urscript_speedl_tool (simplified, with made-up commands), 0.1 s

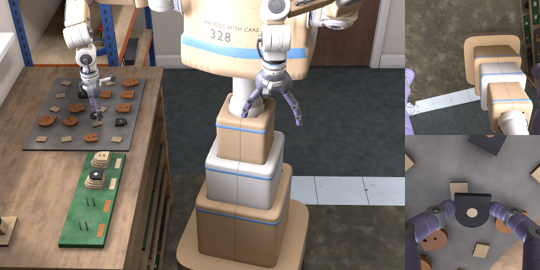R -408 1151 1627, 0 100 0, 40 0 -92, 34, tips 0 -26 146, 0 25 147. L 156 899 1232, 0 100 0, -96 0 29, 126, tips 0 75 146, 0 -74 147. Base. Camera 2022, -2 61 79, 100 3 0

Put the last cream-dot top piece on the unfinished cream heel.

right: speedl(in_tool([0.004, 0.286, -0.015, -0.02, -0.01, 0.70]), a=5)
right: rq_move(217)
right: set_thumb([0.000, 0.000, 0.000])
right: set_index([0.000, 0.000, 0.000])
left: speedl(in_tool([0.004, 0.000, 0.002, 0.00, 0.00, 0.00]), a=5)
left: rq_move(0)
left: set_thumb([0.000, 0.000, 0.000])
left: set_index([0.000, 0.000, 0.000])
set_base([0.000, 0.000, 0.00])
